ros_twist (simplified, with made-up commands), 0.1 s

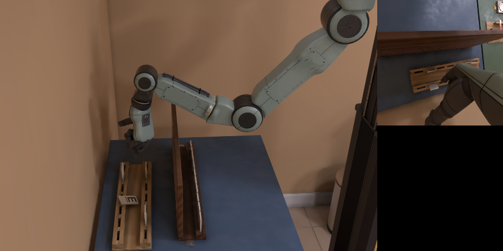R 730 -104 188, 57 -45 -68, -39 58 -71, 68, tips 20 -4 150, 22 118 151, 7 50 94, -14 48 79. Camera 616 1314 1060, -6 -86 -50, -100 6 0

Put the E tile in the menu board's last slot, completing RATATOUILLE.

twist: {linear: {x: 0.000, y: 0.000, z: 0.000}, angular: {x: 0.00, y: 0.00, z: 0.00}}
gripper: {position: 0.081}
thumb: {thumb_x: 0.000, thumb_y: 0.000, thumb_z: 0.000}
index: {index_x: -0.010, index_y: -0.002, index_z: -0.002}
middle: {middle_x: 0.009, middle_y: 0.016, middle_z: -0.030}
ring: {ring_x: 0.000, ring_y: 0.000, ring_z: 0.000}
